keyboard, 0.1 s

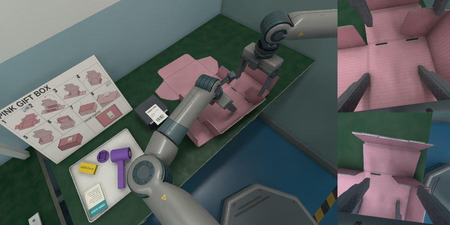R 283 590 444, 2 100 -2, 58 -3 -82, 112. L 187 672 417, 42 86 30, 58 0 -81, 114. Base. Camera 1441, -10 87 48, 99 12 0

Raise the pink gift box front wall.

R> a5 f4 w4 x1 L> d1 r18 s7 k1 x40
